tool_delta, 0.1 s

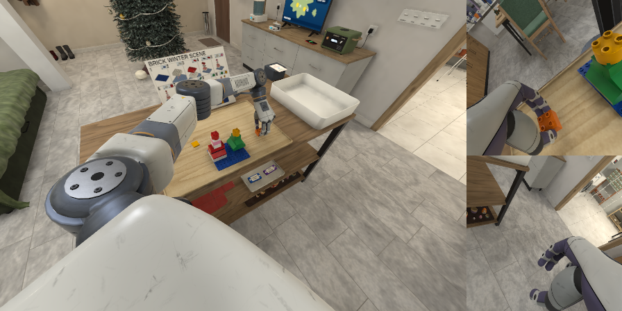R 600 372 -27, 1 100 0, 50 0 87, 38, tips 15 20 125, 24 73 126, 6 74 125, -10 40 66, -21 39 60. L 129 506 555, 1 100 0, -45 0 89, 25, tips 15 -27 124, 22 -67 125, 6 -67 125, -10 -42 56, -22 -42 51. Base. Head 40 52. Camera 1364, 0 78 62, 100 0 0

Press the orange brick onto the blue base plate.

R498503502500500500501t500500500r500500500l500500500 L496499502500500500485t505460481i498523491m499520492r500498499l500500500 B486504500
